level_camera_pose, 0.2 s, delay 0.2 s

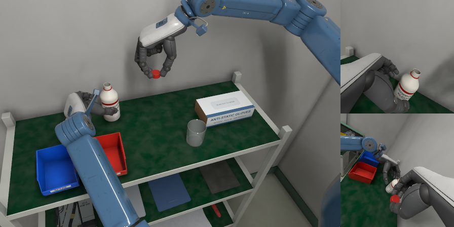R -24 506 713, -1 100 1, -100 -1 -1, 21, tips 22 43 176, 34 84 178, 8 87 178, -15 61 80, -31 59 72. L -228 664 707, 43 59 69, 85 0 -53, 93, tips 22 -9 177, 30 -123 178, 6 -124 178, -18 -124 173, -39 -123 155. Camera 763, 4 70 71, 100 -5 0
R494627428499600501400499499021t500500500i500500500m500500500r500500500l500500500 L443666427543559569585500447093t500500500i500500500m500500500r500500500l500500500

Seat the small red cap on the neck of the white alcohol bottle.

R494627428499600501400499499007t503529491i498487496m500486494r500501500l501500500 L448673435542559569585500448081t500493500i500505500m500505500r500505500
